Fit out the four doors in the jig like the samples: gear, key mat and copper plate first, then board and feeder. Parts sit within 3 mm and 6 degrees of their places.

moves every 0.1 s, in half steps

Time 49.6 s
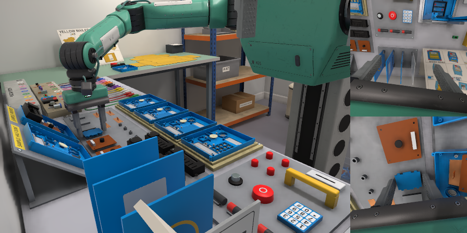C521 R438574417499600501417500444057e461496505 L526505312500600501546501411110e615473295

hold
R501498502500498500483
hold
hold
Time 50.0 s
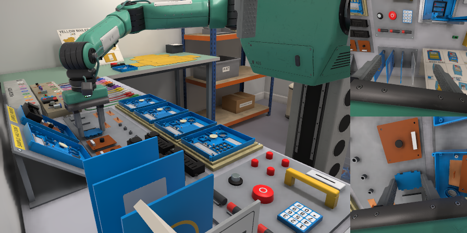C521 R438574417500600501418500443050e461496505 L526505312500600501546501411110e615473295

hold
R501496502
R501484502
R506470501
R519458496
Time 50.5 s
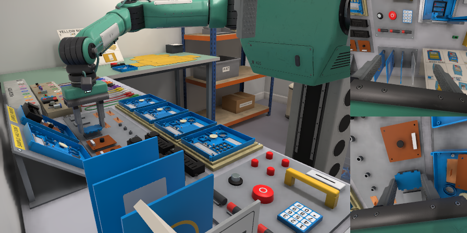C521 R439570417500600501418500443050e461495505 L526505312500600501546501411110e615473295

R539454490
R567468481e501478487
R589484470
R601494467
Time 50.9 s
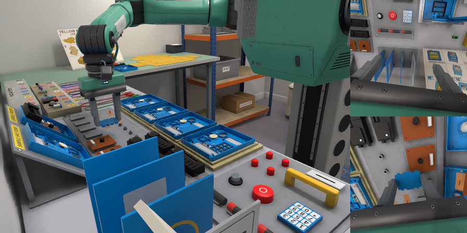C521 R454565412499600501418500443050e461490503 L526504312500600501546501411110e615474295

R599496468
R599498468
R598498466
R599498468
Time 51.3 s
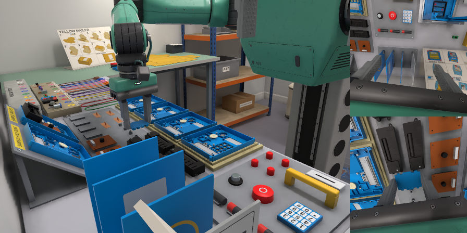C521 R476565404499600501418500443050e461490495 L526504312500600501546501411110e615474295

R599500468
R599500468e507496444
R599498468
R599498468
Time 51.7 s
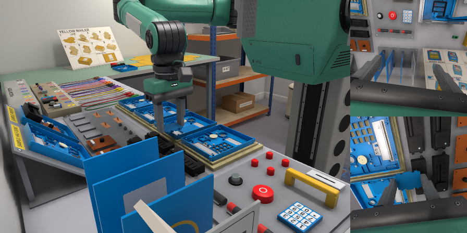C521 R498565397499600501418500443050e463489482 L526505312500600501546501411110e615473295

R599500468
R599498468
R599500471
R582510475
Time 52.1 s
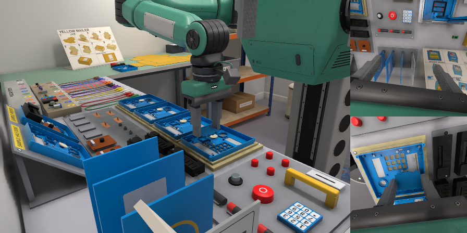C521 R519565390499600501418500443050e468490466 L526505312500600501546501411110e615473295

R567522481
R541528489
R518526495
R506514501
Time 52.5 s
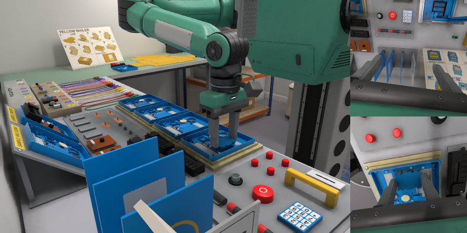C521 R526571387499600501418500443050e472493458 L526505312500600501546501411110e615473295

hold
R499498503
hold
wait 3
R501500504
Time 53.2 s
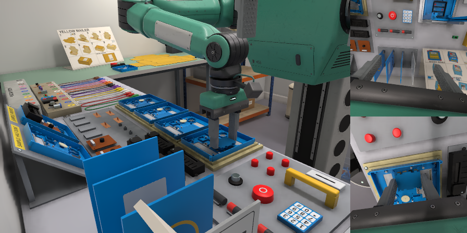C521 R526571387499600501418500443050e472494458 L526505312500600501546501411110e615473295

hold
R499498503
hold
hold
R501504502
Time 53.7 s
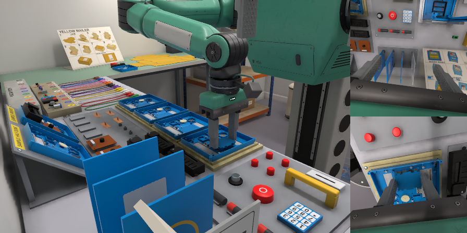C521 R526571387499600501418500443050e471494458 L526505312500600501546501411110e615473295

R501510502
R501512502
R501512502
hold
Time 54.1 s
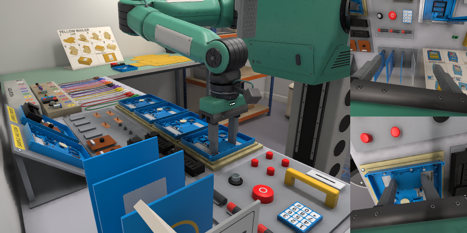C521 R526574387499600501418500443050e472495458 L526505312500600501546501411110e615473295

hold
hold
R501498504500502500510
R499498503500502500507
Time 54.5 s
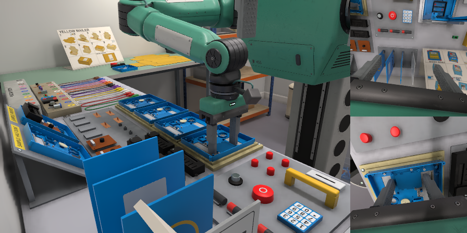C521 R526574387499600501417500444059e472496458 L526505312500600501546501411110e615473295

R501498502
hold
R502492503
R502478503
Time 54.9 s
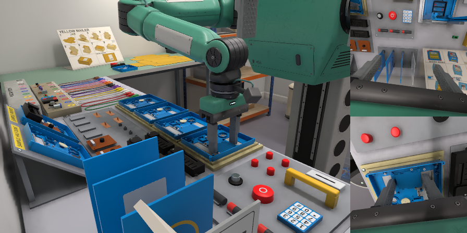C521 R526573387499600501417500444057e472495458 L526505312500600501546501411110e615473295

R491466511
R472458527e485468535
R449464545500498500460
R429480563500498500460
